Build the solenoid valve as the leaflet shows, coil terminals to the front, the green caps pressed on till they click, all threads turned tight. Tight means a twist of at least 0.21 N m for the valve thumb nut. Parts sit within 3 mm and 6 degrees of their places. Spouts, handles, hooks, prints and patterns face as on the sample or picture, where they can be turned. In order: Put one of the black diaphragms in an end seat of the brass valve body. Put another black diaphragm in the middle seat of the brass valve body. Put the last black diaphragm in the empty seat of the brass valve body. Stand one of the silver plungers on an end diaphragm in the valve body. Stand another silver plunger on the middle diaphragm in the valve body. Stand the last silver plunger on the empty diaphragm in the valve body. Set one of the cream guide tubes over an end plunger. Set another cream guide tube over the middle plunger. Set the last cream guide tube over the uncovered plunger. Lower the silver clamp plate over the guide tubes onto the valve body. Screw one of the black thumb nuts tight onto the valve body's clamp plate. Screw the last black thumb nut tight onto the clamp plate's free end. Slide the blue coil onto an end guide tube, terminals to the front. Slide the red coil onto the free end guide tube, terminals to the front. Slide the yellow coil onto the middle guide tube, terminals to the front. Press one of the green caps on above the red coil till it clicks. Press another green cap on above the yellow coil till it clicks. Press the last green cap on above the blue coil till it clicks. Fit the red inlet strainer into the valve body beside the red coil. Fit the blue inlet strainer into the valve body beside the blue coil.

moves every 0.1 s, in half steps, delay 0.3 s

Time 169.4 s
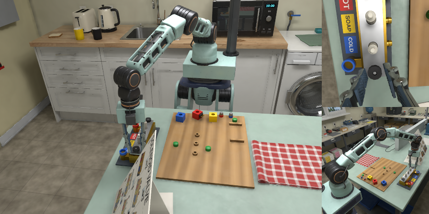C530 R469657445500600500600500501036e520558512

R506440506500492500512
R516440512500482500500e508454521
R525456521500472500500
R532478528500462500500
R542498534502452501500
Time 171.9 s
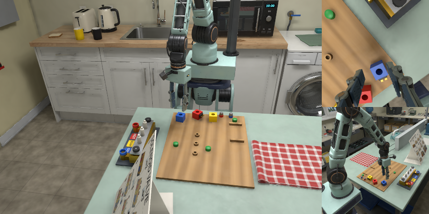C530 R514650508500600500417500555048e533510558

R501516503
hold
hold
hold
hold
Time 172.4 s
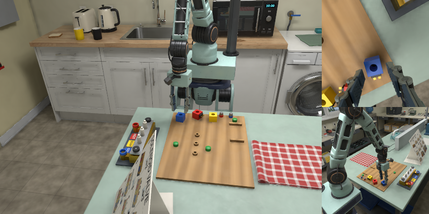C530 R516657512500600500409500542048e531511556

R502508497
R503518495
R502528497
R501532498
R501528498
R500518500
hold
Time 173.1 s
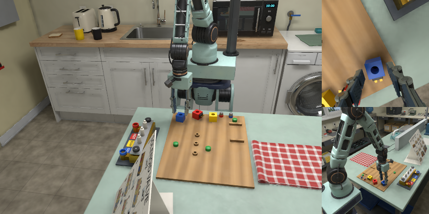C530 R516661512500600500409500542048e529513553

R500502500
hold
R500500500500500500460
R500500500500500500460
R500500500500500500460
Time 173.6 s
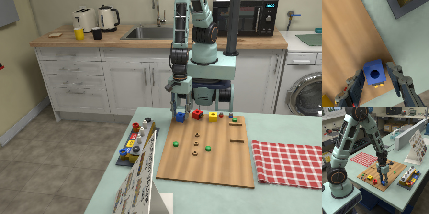C530 R516665512500600500409500542048e528515549

R500500500500500500464
hold
hold
hold
hold
